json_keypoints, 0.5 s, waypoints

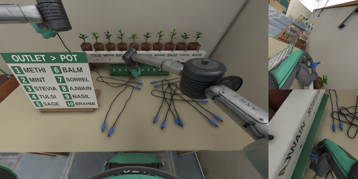R 667 26 35, 41 48 -77, -3 -84 -54, 3, tips 15 35 106, 18 60 111, 6 45 62, -11 43 56, -22 41 51. L 589 322 379, 94 13 -31, 17 -98 9, 1, tips 19 -37 106, 19 -60 107, 6 -46 62, -11 -44 55, -22 -42 51. Base. Head 0 43. Camera 137 0 490, 64 0 -77, 0 -100 0
{"right": {"points": [618.0, -31.5, 127.5, 667.8, 35.6, 40.7, 667.2, 16.5, 28.5], "thumb": [15.0, 34.8, 106.2], "index": [18.2, 59.9, 110.7], "middle": [6.2, 44.9, 62.3], "ring": [-10.6, 43.3, 56.1], "little": [-21.8, 41.4, 50.8]}, "left": {"points": [476.5, 306.1, 416.7, 591.1, 312.0, 380.0, 587.6, 332.2, 378.0], "thumb": [18.8, -37.4, 105.6], "index": [19.0, -60.3, 107.0], "middle": [6.5, -45.7, 62.5], "ring": [-10.5, -43.6, 55.3], "little": [-22.0, -42.5, 50.6]}, "base": [0.0, 0.0, 0.000], "head": [0.001, 0.750]}

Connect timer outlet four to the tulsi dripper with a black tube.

{"right": {"points": [618.0, -31.2, 127.1, 668.1, 41.5, 43.9, 667.1, 11.1, 24.5], "thumb": [16.1, 26.6, 105.9], "index": [17.1, 69.4, 107.8], "middle": [6.2, 44.9, 69.4], "ring": [-9.6, 40.1, 60.3], "little": [-21.8, 40.4, 53.8]}, "left": {"points": [476.3, 306.4, 416.8, 590.8, 312.5, 380.0, 587.4, 332.2, 378.2], "thumb": [19.8, -46.4, 100.6], "index": [20.1, -52.0, 102.8], "middle": [6.5, -45.2, 61.7], "ring": [-10.6, -43.7, 54.9], "little": [-21.4, -42.5, 50.9]}, "base": [0.2, 0.1, 0.000]}
